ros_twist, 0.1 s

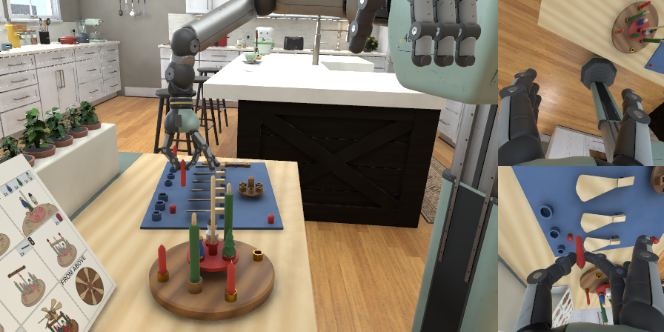R 571 -323 134, 1 23 -97, -96 26 5, 7, tips 0 -14 144, 23 87 141, 0 11 146, -23 78 145. L 418 299 478, 0 0 -100, 0 -100 0, 126, tips 0 76 145, 23 -74 147, 0 -74 147, -23 -74 147. Base. Camera 683 680 493, -26 -90 -34, -96 27 3

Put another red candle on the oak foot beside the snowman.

right_twist: {linear: {x: 0.000, y: 0.267, z: 0.004}, angular: {x: -0.03, y: -0.01, z: 0.68}}
right_gripper: {position: 0.000}
right_thumb: {thumb_x: 0.000, thumb_y: 0.000, thumb_z: 0.000}
right_index: {index_x: 0.000, index_y: 0.000, index_z: 0.000}
right_middle: {middle_x: 0.000, middle_y: 0.000, middle_z: 0.000}
right_ring: {ring_x: 0.000, ring_y: 0.000, ring_z: 0.000}
left_twist: {linear: {x: 0.000, y: 0.000, z: 0.000}, angular: {x: 0.00, y: 0.00, z: 0.00}}
left_gripper: {position: 0.126}
left_thumb: {thumb_x: 0.000, thumb_y: 0.000, thumb_z: 0.000}
left_index: {index_x: 0.000, index_y: 0.000, index_z: 0.000}
left_middle: {middle_x: 0.000, middle_y: 0.000, middle_z: 0.000}
left_ring: {ring_x: 0.000, ring_y: 0.000, ring_z: 0.000}
cmd_vel: {linear: {x: 0.000, y: 0.000}, angular: {z: 0.00}}
